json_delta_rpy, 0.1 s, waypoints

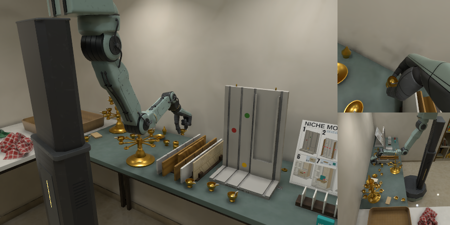R 697 225 894, 0 -1 -100, 100 3 0, 18, tips 19 31 149, 20 83 150, 8 52 80, -14 50 71. Base. Camera -402 -903 1484, 63 72 -29, 74 -67 -3

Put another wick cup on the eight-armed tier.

{"arm": {"position": {"x": -39.8, "y": -30.2, "z": 56.0}, "rotation": {"roll": -1.2, "pitch": 0.4, "yaw": 8.1}, "grip": 0.02, "thumb": {"thumb_x": 0.4, "thumb_y": 10.6, "thumb_z": -2.0}, "index": {"index_x": 1.3, "index_y": -10.9, "index_z": -2.2}, "middle": {"middle_x": 0.0, "middle_y": 0.1, "middle_z": -2.6}, "ring": {"ring_x": 0.0, "ring_y": 1.2, "ring_z": -3.4}}}
